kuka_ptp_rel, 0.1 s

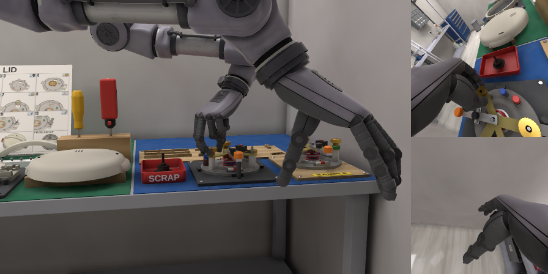R joints 28 -15 58 161 50 -170, 623 -9 113, 0 0 -100, 100 0 0, 96, tips 15 -12 123, 26 105 124, 5 106 125, -16 106 122, -40 102 103. L joints 10 26 72 54 -108 -127, 345 406 60, 0 1 -100, 55 84 0, 23, tips 15 -26 124, 22 -64 125, 5 -63 125, -12 -43 56, -28 -40 51. Torso joints 756. Base. Camera 627 -523 253, -30 94 -17, 95 30 -1

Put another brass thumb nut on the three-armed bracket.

L: PTP_REL {A1 -3.37, A2 2.69, A3 2.86, A4 5.80, A5 6.87, A6 9.26}
L: GRIP(25.3)
L: SET_thumb({thumb_x -0.2, thumb_y 2.3, thumb_z 0.2})
L: SET_index({index_x 0.0, index_y -1.3, index_z 0.0})
L: SET_middle({middle_x 0.0, middle_y -1.3, middle_z 0.0})
